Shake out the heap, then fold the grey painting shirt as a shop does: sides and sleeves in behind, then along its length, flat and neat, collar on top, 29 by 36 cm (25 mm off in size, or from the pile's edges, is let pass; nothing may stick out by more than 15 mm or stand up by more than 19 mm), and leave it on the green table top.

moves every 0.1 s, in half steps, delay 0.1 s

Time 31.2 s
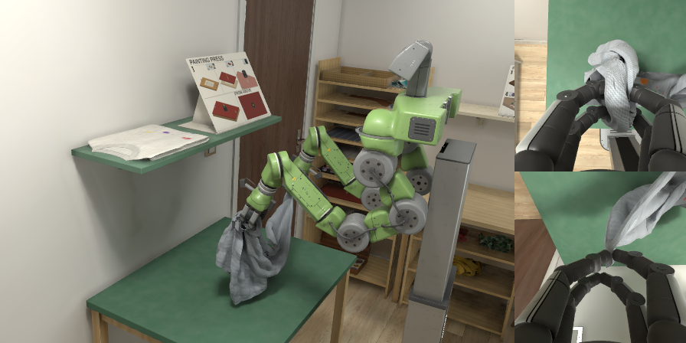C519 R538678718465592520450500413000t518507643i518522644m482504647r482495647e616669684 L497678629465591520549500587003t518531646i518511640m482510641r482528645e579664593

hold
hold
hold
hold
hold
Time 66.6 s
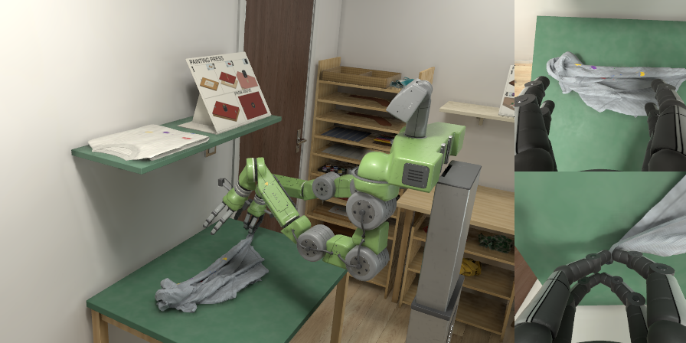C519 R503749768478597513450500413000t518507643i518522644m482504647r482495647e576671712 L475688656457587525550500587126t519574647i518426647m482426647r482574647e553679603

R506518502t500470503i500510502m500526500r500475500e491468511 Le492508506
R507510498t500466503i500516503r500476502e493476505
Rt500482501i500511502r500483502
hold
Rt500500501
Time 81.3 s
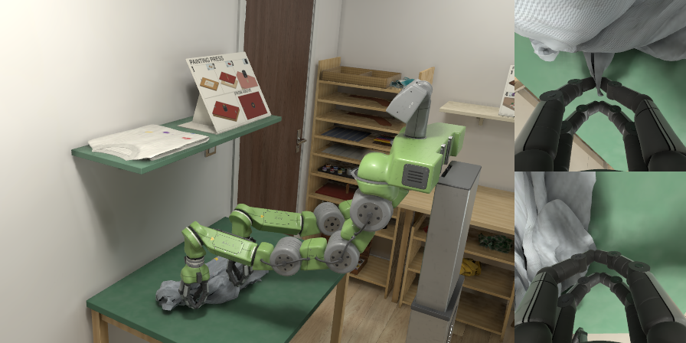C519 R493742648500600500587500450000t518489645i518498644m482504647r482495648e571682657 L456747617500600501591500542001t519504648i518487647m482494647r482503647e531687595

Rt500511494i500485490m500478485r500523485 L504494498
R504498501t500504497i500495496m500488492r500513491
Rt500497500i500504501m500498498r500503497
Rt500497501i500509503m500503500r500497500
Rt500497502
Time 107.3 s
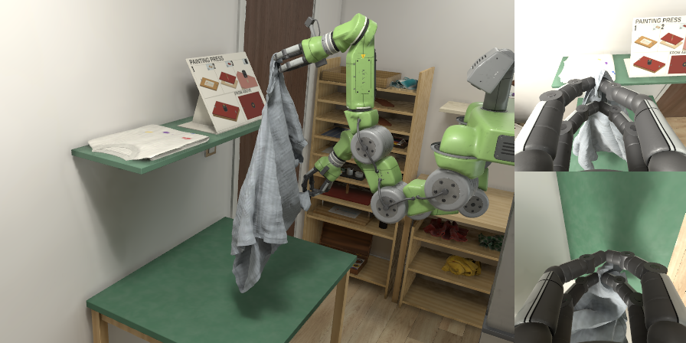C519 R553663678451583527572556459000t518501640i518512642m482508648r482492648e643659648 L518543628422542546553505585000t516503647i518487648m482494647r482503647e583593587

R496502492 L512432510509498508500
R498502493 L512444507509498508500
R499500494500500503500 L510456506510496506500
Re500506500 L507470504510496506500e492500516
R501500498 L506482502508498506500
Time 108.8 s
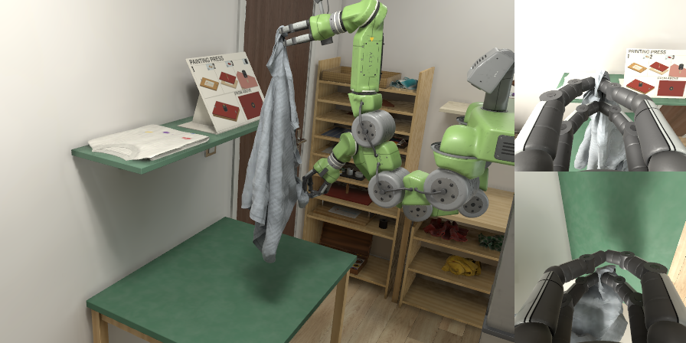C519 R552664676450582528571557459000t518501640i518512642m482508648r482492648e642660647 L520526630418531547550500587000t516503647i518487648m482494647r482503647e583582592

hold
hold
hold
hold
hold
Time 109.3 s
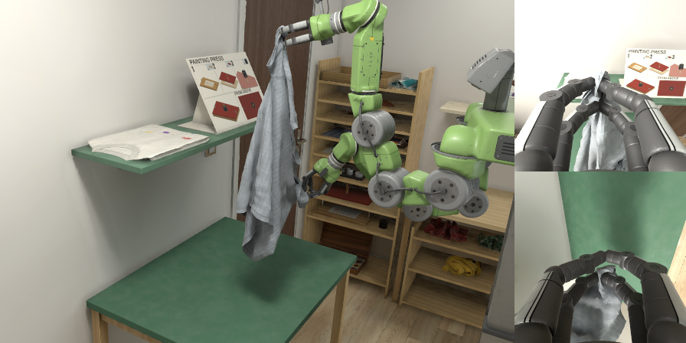C519 R552664676450582528571557459000t518501640i518512642m482508648r482492648e642660647 L520526630418531547550500587000t516503647i518487648m482494647r482503647e583582592

hold
hold
Rt500494504i500495502m500465476r500534477
Rt500481506i500506504m500506497r500493498
Rt500477505i500511504m500519498r500481498
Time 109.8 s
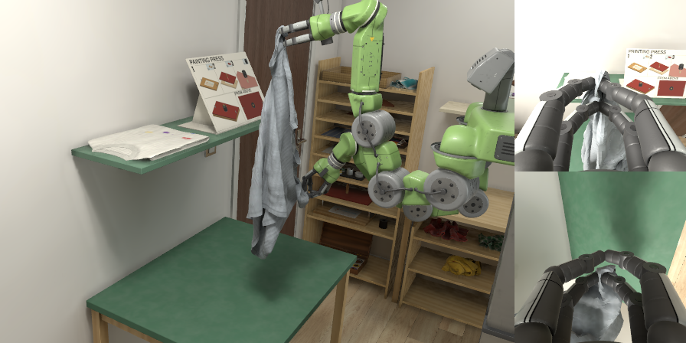C519 R552664676450582528571557459000t518498643i518511644m482508647r482491648e642660647 L520526630418531547550500587000t516503647i518487648m482494647r482503647e583582592

Rt500477503i500517502m500528498r500473498
Rt500481501i500518501m500527500r500474500
Rt500482500i500519500m500519501r500482501
Rt500485500i500516500m500512501r500488501
hold
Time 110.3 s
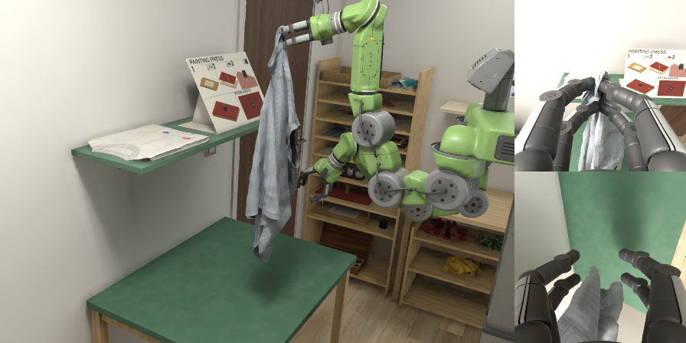C519 R552664676450582528571557459056t518463647i518535647m482539646r482462646e642660647 L520526630418531547550500587000t516503647i518487648m482494647r482503647e583582592

hold
Rr500499500
hold
Ri500501500
hold
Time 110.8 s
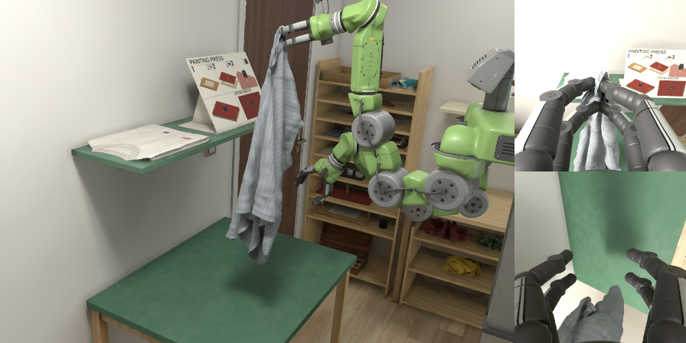C519 R552664676450582528571557459069t518457647i518542647m482543646r482457646e642660647 L520526630418531547550500587000t516503647i518487648m482494647r482503647e583582592

hold
hold
hold
hold
hold
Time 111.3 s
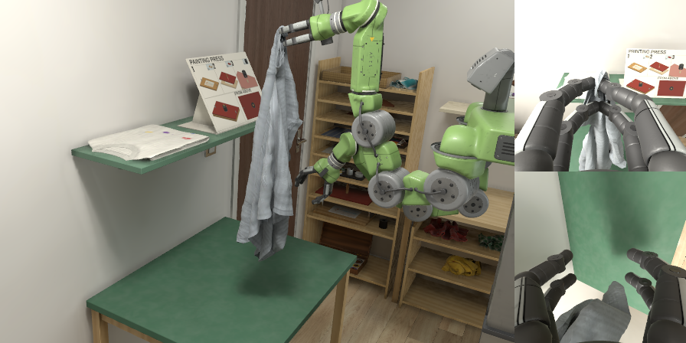C519 R552664676450582528571557459070t518457647i518543647m482543646r482457646e642660647 L520526630418531547550500587000t516503647i518487648m482494647r482503647e583582592

hold
hold
hold
R506500505492500501500
R509500510486498501500
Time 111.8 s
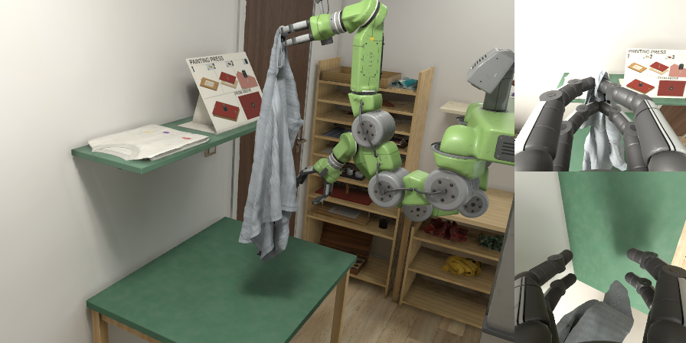C519 R552664676450583526571556458070t518457647i518543647m482543646r482457646e642660647 L520526630418531547550500587000t516503647i518487648m482494647r482503647e583582592

R516502518480498502500
R519506524480498502500
R524508533480498502500
R529508537480498502500
R531510541480498502500
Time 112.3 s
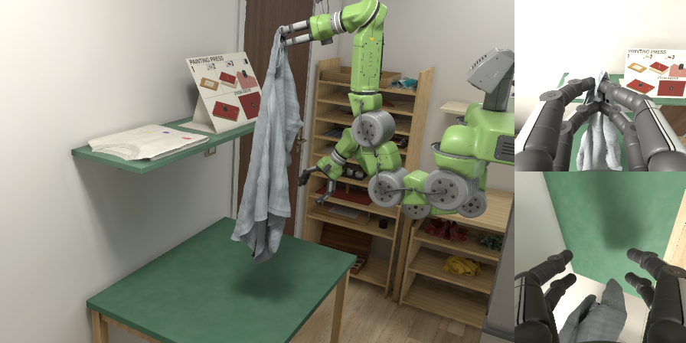C519 R557666683449585510571549450070t518457647i518543647m482543646r482457646e645661654 L520526631418531547550500587000t516503647i518487648m482494647r482503647e583582592

R531512541480498502500
R532512543480498502500
R532510543480496502500
R531510541480498502500
R528510539482498500500
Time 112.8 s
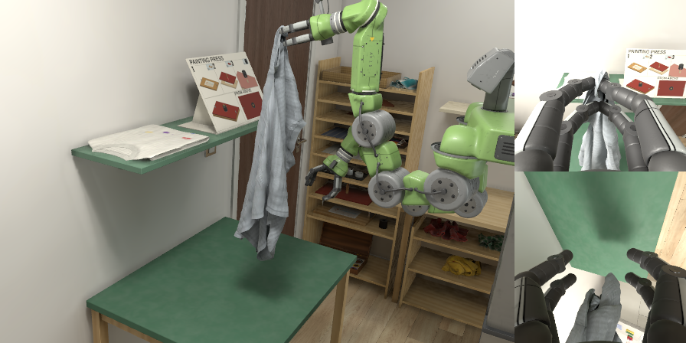C519 R564669694447585493572540443070t518457647i518543647m482543646r482457646e648662662 L520526631418531547550500587000t516503647i518487648m482494647r482503647e583582592

R524508533482498500500
R521508528480498502500
R516506518480498502500
R511502512483498502500
R506500505489498501500
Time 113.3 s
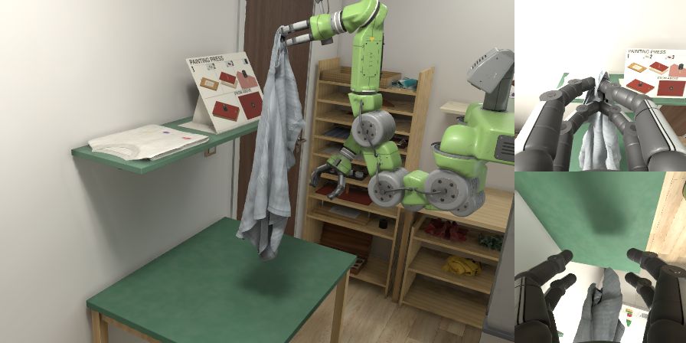C519 R569671700447582479573531439070t518457647i518543647m482543646r482457646e649661667 L520526631418531547550500587000t516503647i518487648m482494647r482503647e583582592

hold
R503498497500500500500
hold
hold
hold
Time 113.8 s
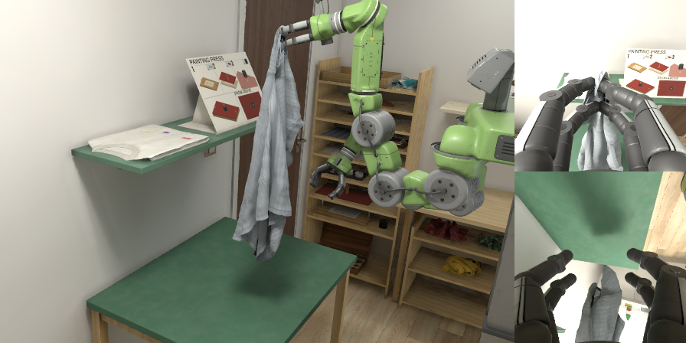C519 R569671701447581476573529438070t518457647i518543647m482543646r482457646e649660669 L520526631418531547550500587000t516503647i518487648m482494647r482503647e583582592

R500500497
hold
hold
hold
hold
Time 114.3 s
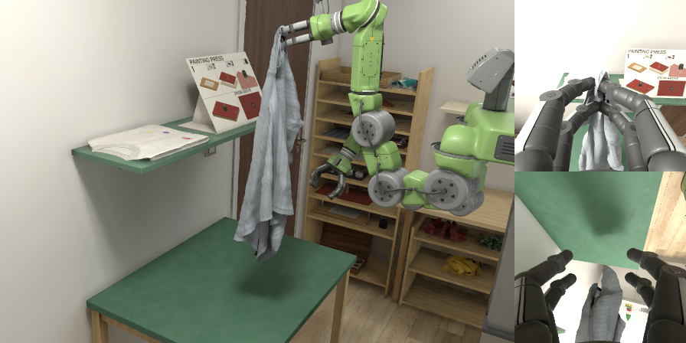C519 R569671701447581476573529438070t518457647i518543647m482543646r482457646e649660669 L520526631418531547550500587000t516503647i518487648m482494647r482503647e583582592

hold
R503498497
hold
hold
hold
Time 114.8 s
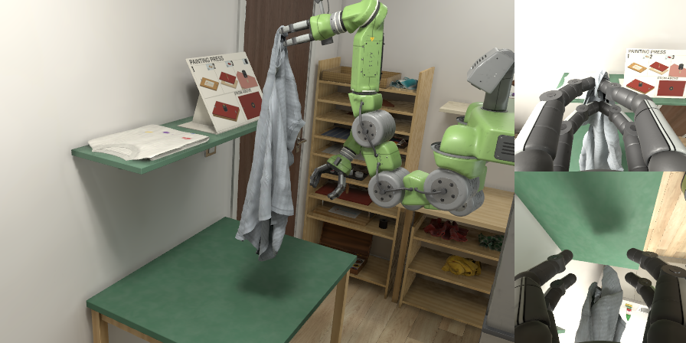C519 R569671700447581476573530438070t518457647i518543647m482543646r482457646e649660669 L520526631418531547550500587000t516503647i518487648m482494647r482503647e583582592

hold
hold
hold
hold
hold
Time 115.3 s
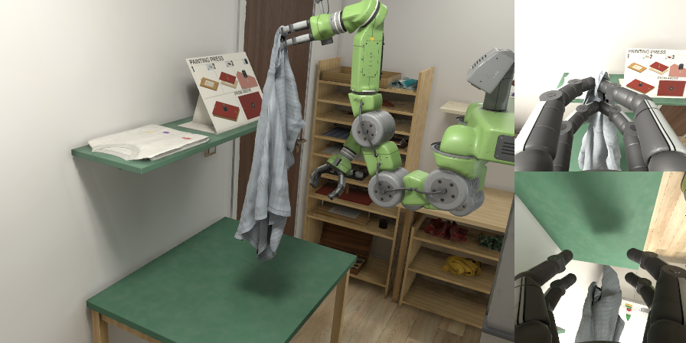C519 R569671700447581476573529438070t518457647i518543647m482543646r482457646e649660669 L520526631418531547550500587000t516503647i518487648m482494647r482503647e583582592

hold
hold
hold
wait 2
R498496493497504497500t500505500i500495500m500495500r500505500
R495494488494510498500t500510500
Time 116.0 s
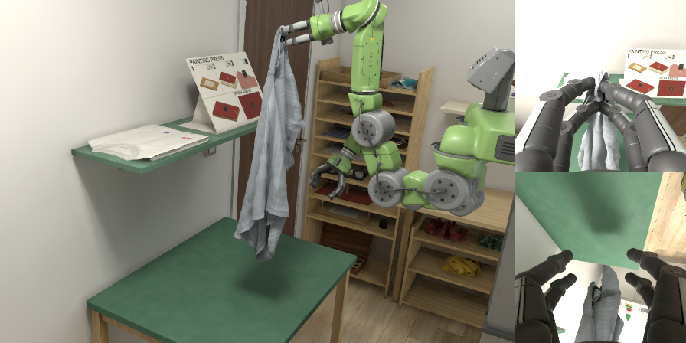C519 R569671700447581476573529438070t518457647i518543647m482543646r482457646e649660669 L520526631418531547550500587000t516503647i518487648m482494647r482503647e583582592

R490490481493512496500t500505499m500495500r500505500
R485488474493512496500t500505499i500495500m500495500r500505500
R477482468493512496500i500495500m500495500r500505500
R474480463493510496500t500501500i500499500m500499500r500501500
R471478457493510496500t500508499i500488498m500488498r500512498
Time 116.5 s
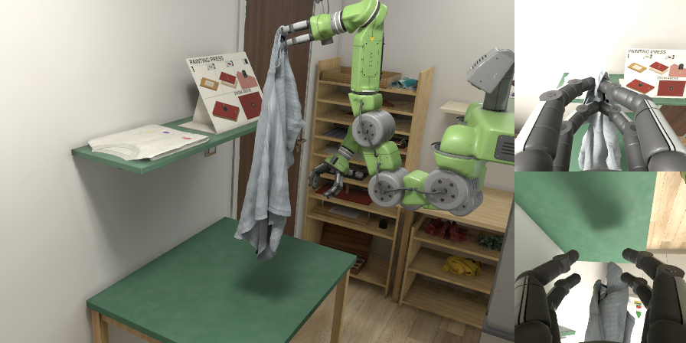C519 R564668694447582476567522429053t518466646i518535647m482535646r482465647e646660667 L520526631418531547550500587000t516503647i518487648m482494647r482503647e583582592

R467476455493512496500t500501500i500498500m500498500r500502500
R466474451494512498500t500506499i500490498m500491499r500509499
R463474448494510498500t500497501i500503501m500503501r500496501
R463474448493510496500
R463474448493512496500i500505501
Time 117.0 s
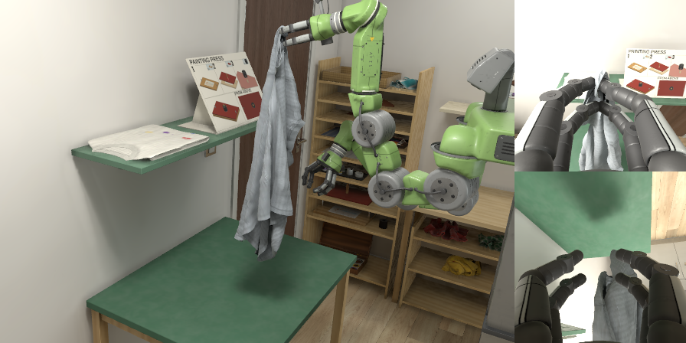C519 R554662682448582476560515421044t518470646i518529646m482530646r482470646e639657664 L520526631418531547550500587000t516503647i518487648m482494647r482503647e583582592

R464476449491512498500r500498500
R467476452491512498500
R471476457493510496500
R474478460493510496500
R477482465493512496500
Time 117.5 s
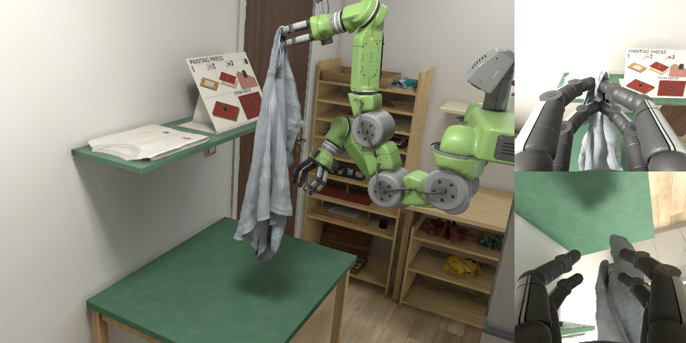C519 R545656670448582476552507415049t518468647i518533647m482532646r482467647e632654660 L520526630418531547550500587000t516503647i518487648m482494647r482503647e583582592

R482486472491512498500
R488488480491512498500
R495494488494510498500
R498496493496506499500
hold
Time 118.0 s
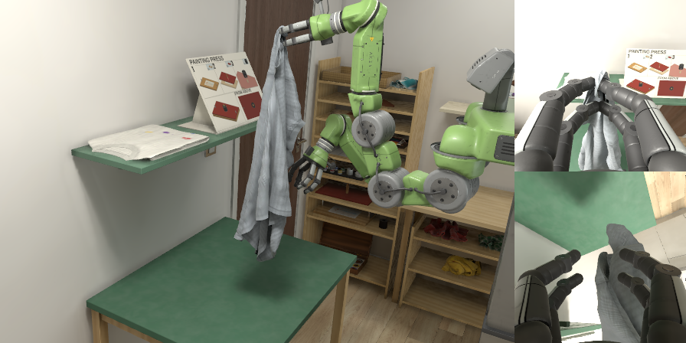C519 R541654664448582476543500410049t518468647i518533647m482532646r482467647e629652659 L520526630418531547550500587000t516503647i518487648m482494647r482503647e583582592

hold
hold
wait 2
R504498501
hold
hold
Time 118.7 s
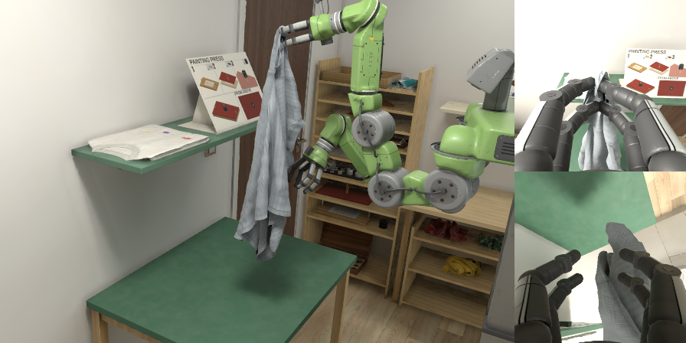C519 R541654665448582475542500409049t518468647i518533647m482532646r482467647e629652659 L520526630418531547550500587000t516503647i518487648m482494647r482503647e583582592

hold
R503502497500508503500t500501500i500499500r500501500
R502506494499518507500t500509498i500487497m500488498r500512498
R502514491499522510500t500502500i500497500m500498500r500502500
R502520488497522510500t500506499i500492499m500492499r500508499
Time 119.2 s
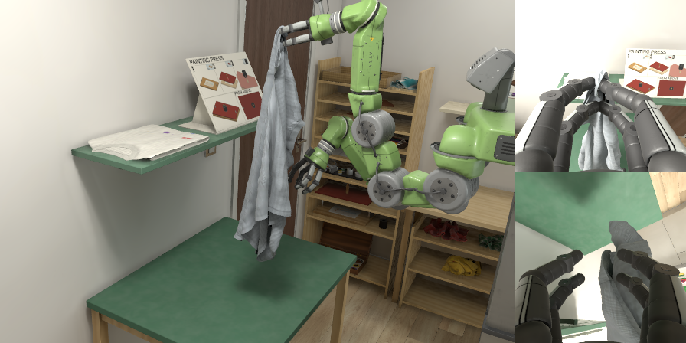C519 R541655664443580479535500406038t518472646i518527646m482527646r482472646e630655658 L520526631418531547550500587000t516503647i518487648m482494647r482503647e583582592

R499524486497522510500t500498501i500503501m500503501r500498501
R497528485498522509500m500502501
R496528486499522510500
R496526486499520510500
R496522483498520509500
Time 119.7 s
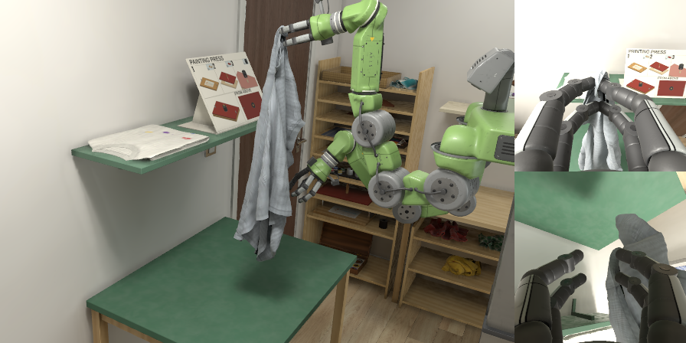C519 R539662661433574491513501401041t518471647i518528646m482528647r482472647e638667651 L520526630418531547550500587000t516503647i518487648m482494647r482503647e583582592

R496518483497520510500i500501500
R491516482498516514500
R488514483500510516500
R484508482500508516500
R481508482500506516500
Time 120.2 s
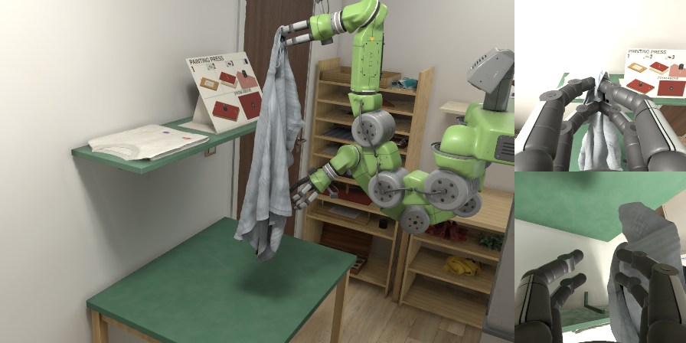C519 R536666657425566499501500400042t518471647i518529646m482529647r482472647e642672647 L520526630418531547550500587000t516503647i518487648m482494647r482503647e583582592

R478510479502506517500
R477508478502506517500
R478506479502506517500
R483504483502506517500
R489506488502508517500
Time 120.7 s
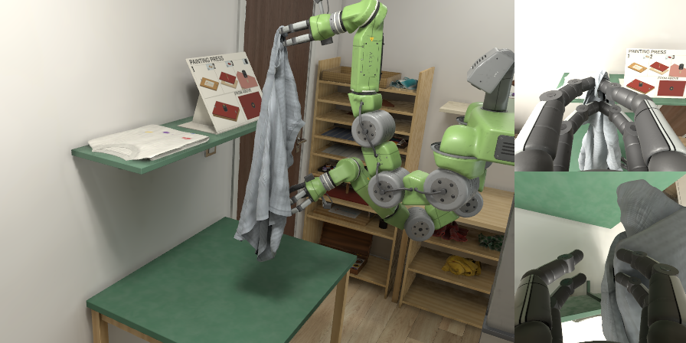C519 R529668652416555504495501400042t518471647i518529646m482529647r482472647e645677644 L520526630418531547550500587000t516503647i518487648m482494647r482503647e583582592

R494502492500506516500
R498500496499504510500
hold
hold
hold
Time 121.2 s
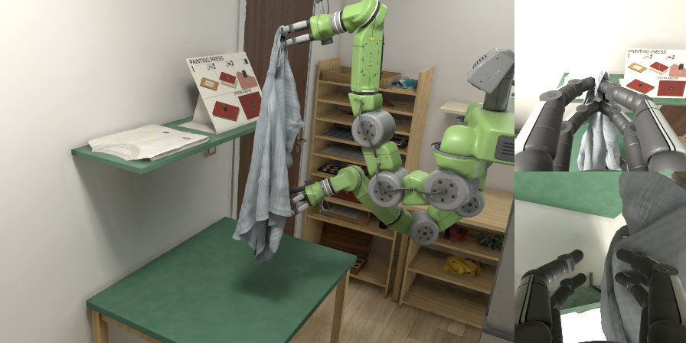C519 R527669651412547508491500400042t518471647i518529646m482529647r482472647e648680642 L520526630418531547550500587000t516503647i518487648m482494647r482503647e583582592

hold
hold
hold
hold
hold
hold
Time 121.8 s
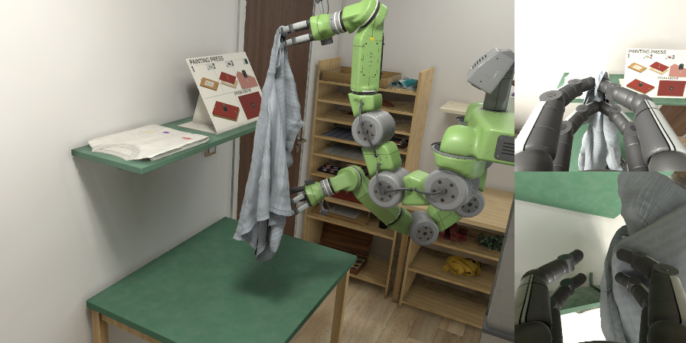C519 R527669651412547508491500400042t518471647i518529646m482529647r482472647e648680642 L520526630418531547550500587000t516503647i518487648m482494647r482503647e583582592

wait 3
R501498498
R496496499
R490494499
R483492499499498502500
R474490499
R467490499
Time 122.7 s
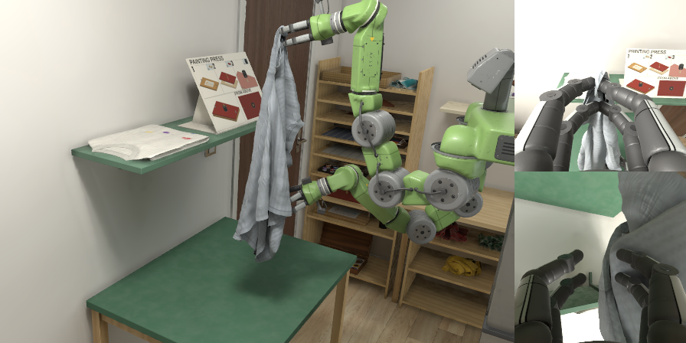C519 R523668651412547507492499400042t518471647i518529646m482529647r482472647e644678642 L520526630418531547550500587000t516503647i518487648m482494647r482503647e583582592

R464488499
R467488499
R471488497502498501500
R478490498
R487492500
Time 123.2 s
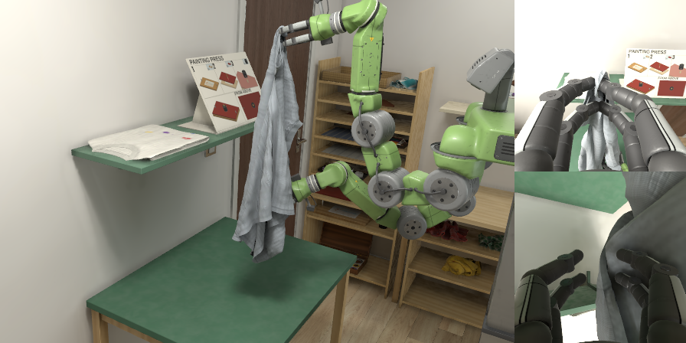C519 R515665650412547506493500400042t518471647i518529646m482529647r482472647e638675642 L520526630418531547550500587000t516503647i518487648m482494647r482503647e583582592

hold
hold
R503498500
hold
hold
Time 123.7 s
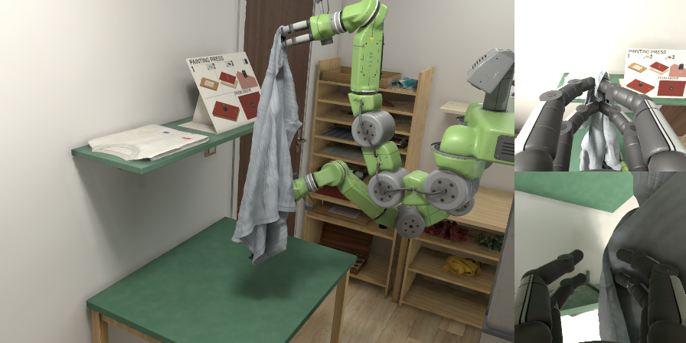C519 R513665651412547506493500400042t518471647i518529646m482529647r482472647e636674643 L520526630418531547550500587000t516503647i518487648m482494647r482503647e583582592

hold
hold
hold
hold
hold
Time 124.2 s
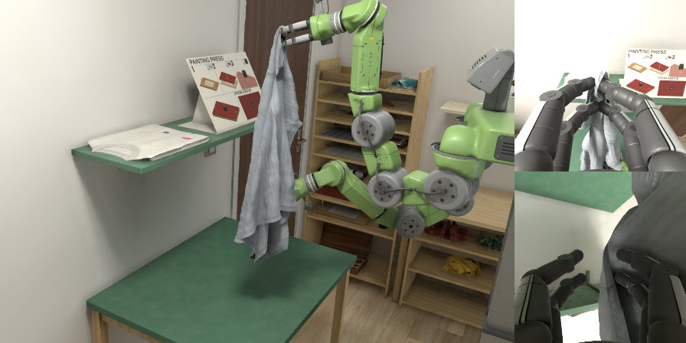C519 R513665651412547506493500400042t518471647i518529646m482529647r482472647e636674643 L520526630418531547550500587000t516503647i518487648m482494647r482503647e583582592

hold
hold
hold
hold
hold
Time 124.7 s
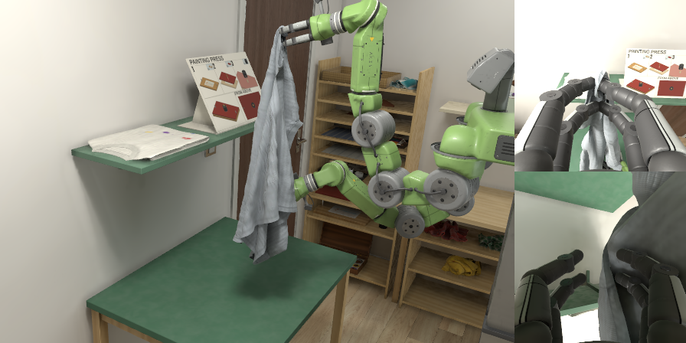C519 R513665651412546506493500400042t518471647i518529646m482529647r482472647e636674643 L520526630418531547550500587000t516503647i518487648m482494647r482503647e583582592

hold
hold
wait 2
R500494500
R497488500
R496482502
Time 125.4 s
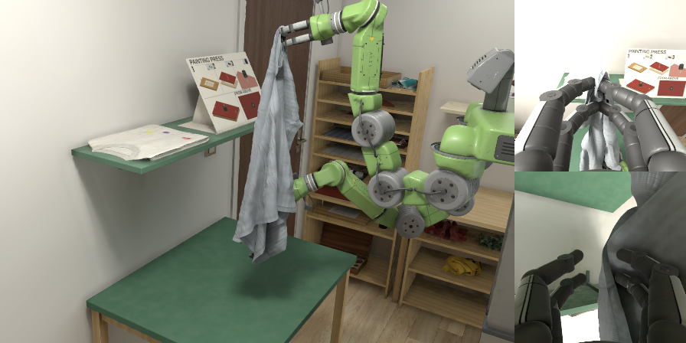C519 R513664651412546506493500400042t518471647i518529646m482529647r482472647e635674643 L520526630418531547550500587000t516503647i518487648m482494647r482503647e583582592

R494480501
R494482501
R497484500
hold
R503496500
